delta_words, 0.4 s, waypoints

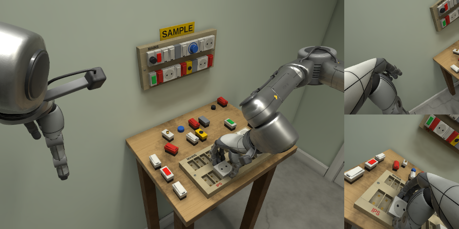R 145 563 475, -6 100 -3, -55 -1 83, 44, tips 13 19 134, 25 79 135, 7 79 135, -11 79 131. L -210 291 296, 0 100 0, 56 0 -83, 104, tips 9 10 133, 25 -112 135, 6 -113 135, -11 -113 131. Base. Camera 605, -1 60 80, 100 2 0

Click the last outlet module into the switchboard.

R left 6 up 36 away 8 tipaway 0 open 12t499494500i500508500m500507500r500508500 L right 1 up 1 near 1 tipaway 0 B500501500
